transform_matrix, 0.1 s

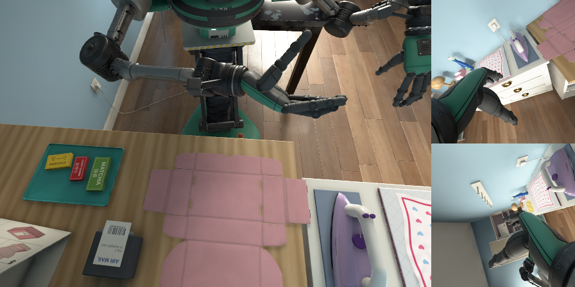R 556 110 1290, 1 76 65, 74 44 -52, 96, tips 15 -12 123, 21 106 124, 4 106 125, -13 107 122, -28 104 102. L 423 444 1065, 0 0 -100, -100 0 0, 96, tips 15 12 123, 21 -106 124, 4 -106 125, -13 -107 122, -28 -104 102. Base. Camera 810 -83 1551, -47 3 -88, 10 99 -2
right matrix: 0.675 0.738 0.008 0.556 -0.485 0.436 0.758 0.110 0.556 -0.516 0.652 1.290; gripper: 0.096; thumb: 0.015 -0.012 0.123; index: 0.021 0.106 0.124; middle: 0.004 0.106 0.125; ring: -0.013 0.107 0.122; little: -0.028 0.104 0.102
left matrix: -0.001 -1.000 0.000 0.423 -1.000 0.001 0.001 0.444 -0.001 0.000 -1.000 1.065; gripper: 0.096; thumb: 0.015 0.012 0.123; index: 0.021 -0.106 0.124; middle: 0.004 -0.106 0.125; ring: -0.013 -0.107 0.122; little: -0.028 -0.104 0.102
base: 0.000 0.000 0.000

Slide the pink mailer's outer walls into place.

right matrix: 0.719 0.648 0.252 0.585 -0.688 0.614 0.386 0.040 0.095 -0.451 0.888 1.312
left matrix: -0.001 -1.000 0.000 0.423 -1.000 0.001 0.002 0.444 -0.002 0.000 -1.000 1.065
